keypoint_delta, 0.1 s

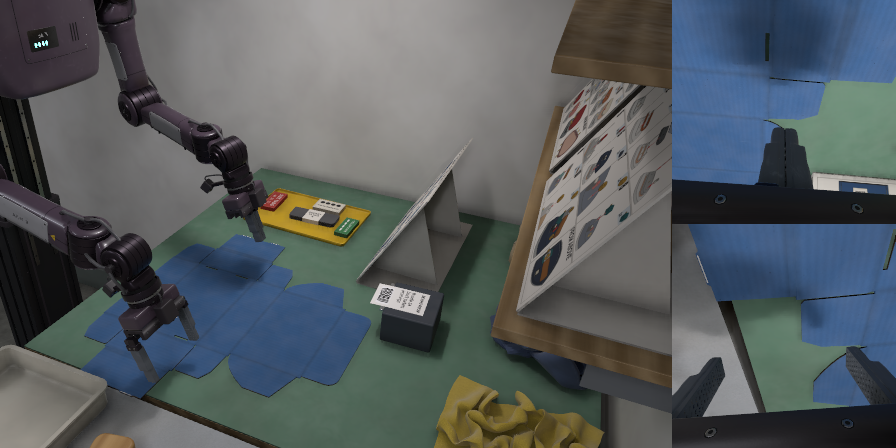R -276 752 790, 32 94 -13, 40 0 92, 110. L -155 706 1144, 32 94 -14, 40 0 92, 0. Base. Camera 823, 2 50 86, 100 -4 0

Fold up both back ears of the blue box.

R500500500 L527526528502500504499500496 B500500500
